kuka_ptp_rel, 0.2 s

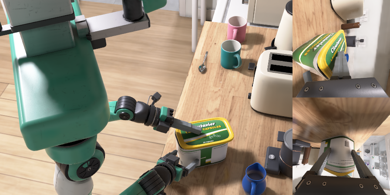R joints -19 -16 116 29 -47 -34, 324 6 59, 62 60 -52, -70 72 0, 68. L joints -23 -15 126 -2 -44 -88, 379 44 137, 86 -34 -39, 36 -14 92, 0. Torso joints 471. Base. Camera 29 -880 1313, 14 68 -72, 96 -27 -7

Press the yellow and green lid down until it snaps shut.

L: PTP_REL {A1 0.57, A2 0.93, A3 -0.56, A4 0.77, A5 -0.36, A6 -0.78}
